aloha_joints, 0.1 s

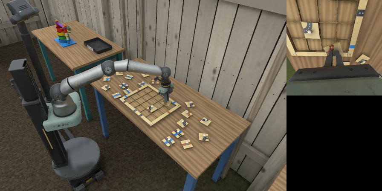R joints 6 61 -19 41 11 73 41, 747 -183 867, 8 -12 -99, 85 52 0, 10. Torso joints 412. Base. Camera 285 -1169 1809, 22 74 -64, 96 -28 0
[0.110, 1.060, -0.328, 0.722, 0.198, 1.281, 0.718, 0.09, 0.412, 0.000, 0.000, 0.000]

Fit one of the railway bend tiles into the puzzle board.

[0.040, 1.101, -0.373, 0.654, 0.224, 1.355, 1.041, 0.00, 0.412, 0.000, 0.000, 0.000]
